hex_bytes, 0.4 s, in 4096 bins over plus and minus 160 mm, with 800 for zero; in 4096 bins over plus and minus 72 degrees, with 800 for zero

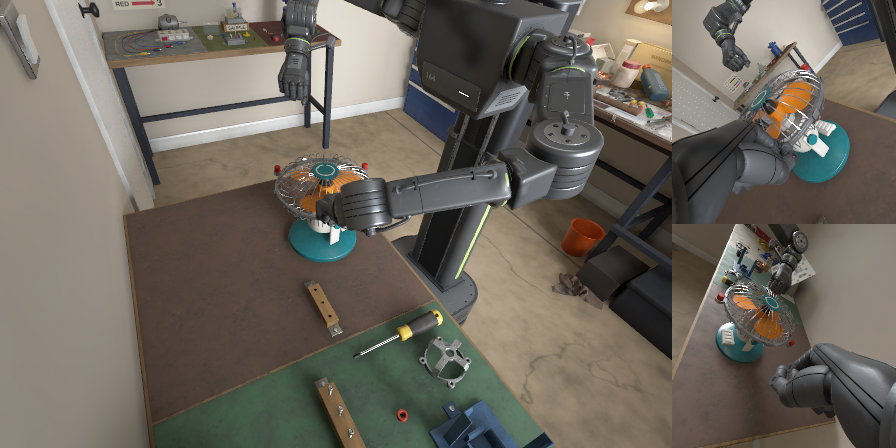R -72 408 878, 0 100 0, -14 0 -99, 0, tips 29 55 85, 17 35 54, 5 33 53, -8 31 50, -18 32 46. L 33 493 514, -6 99 12, 33 13 -94, 0, tips 29 -54 85, 17 -35 53, 5 -33 53, -9 -32 50, -19 -31 46. Base. Camera 651, 4 68 73, 100 -6 0

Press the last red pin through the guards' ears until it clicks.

7F880A805800800800FFF80080080080080080080080080080080080080080080084284D54A7D67F674DFFF800800800800800800800800800800800800800800800800800800
